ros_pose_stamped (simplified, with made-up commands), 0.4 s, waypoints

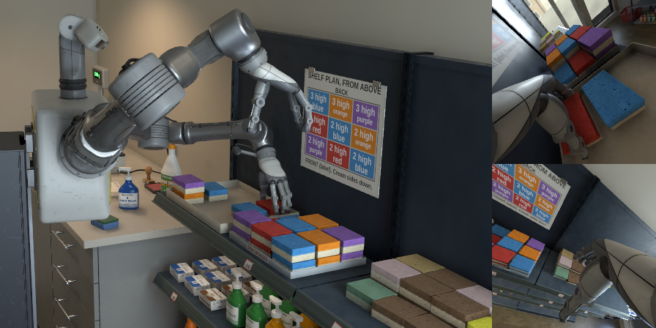R 466 -314 417, 0 0 -100, 100 0 0, 104, tips 9 -10 133, 25 112 135, 7 113 135, -11 113 131. L 670 268 39, 2 0 -100, -16 99 0, 104, tips 9 12 132, 25 -109 136, 6 -113 135, -11 -113 131. Base. Camera -84 -1800 733, 30 92 -25, 95 -30 3
right_pose: {position: {x: 0.4655, y: -0.3135, z: 0.4167}, orientation: {x: -0.707, y: -0.707, z: 0.001, w: 0.000}}
right_gripper: {position: 0.1037}
right_thumb: {thumb_x: 0.0088, thumb_y: -0.0100, thumb_z: 0.1331}
right_index: {index_x: 0.0249, index_y: 0.1122, index_z: 0.1349}
right_middle: {middle_x: 0.0065, middle_y: 0.1127, middle_z: 0.1353}
right_ring: {ring_x: -0.0114, ring_y: 0.1131, ring_z: 0.1313}
left_pose: {position: {x: 0.6705, y: 0.2675, z: 0.0393}, orientation: {x: -0.080, y: 0.997, z: 0.001, w: 0.010}}
left_gripper: {position: 0.1037}
left_thumb: {thumb_x: 0.0085, thumb_y: 0.0118, thumb_z: 0.1324}
left_index: {index_x: 0.0249, index_y: -0.1094, index_z: 0.1358}
left_middle: {middle_x: 0.0063, middle_y: -0.1128, middle_z: 0.1351}
left_ring: {ring_x: -0.0111, ring_y: -0.1134, ring_z: 0.1307}
base: {forward: 0.0000, left: 0.0000, turn_left: 0.000}

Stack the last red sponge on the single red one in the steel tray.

right_pose: {position: {x: 0.4656, y: -0.3139, z: 0.4168}, orientation: {x: -0.707, y: -0.707, z: 0.001, w: 0.000}}
left_pose: {position: {x: 0.6705, y: 0.2675, z: 0.0293}, orientation: {x: -0.081, y: 0.997, z: -0.001, w: 0.016}}
left_thumb: {thumb_x: 0.0086, thumb_y: 0.0099, thumb_z: 0.1329}
left_index: {index_x: 0.0249, index_y: -0.1124, index_z: 0.1348}
left_middle: {middle_x: 0.0063, middle_y: -0.1078, middle_z: 0.1351}
left_ring: {ring_x: -0.0110, ring_y: -0.1080, ring_z: 0.1312}
base: {forward: 0.0001, left: 0.0000, turn_left: 0.000}
